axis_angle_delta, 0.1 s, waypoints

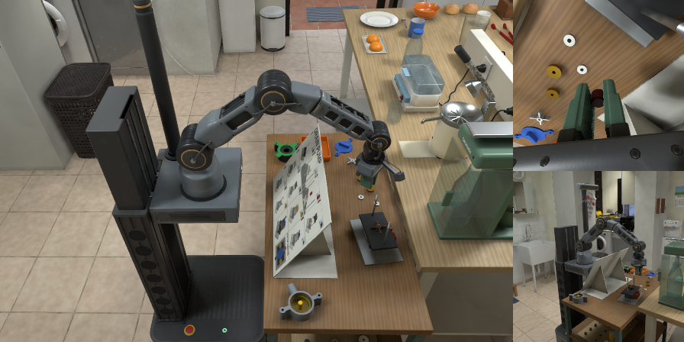R 606 -21 1011, 1 0 -100, -62 -78 0, 14. Base. Camera 301 -969 1964, -4 73 -69, 100 2 -4

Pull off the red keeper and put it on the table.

position: 0.1 0.3 -10.1; rotation: 0.01 -0.01 -1.00 38.4; gripper: 0.0
base: 0.0 0.0 0.0
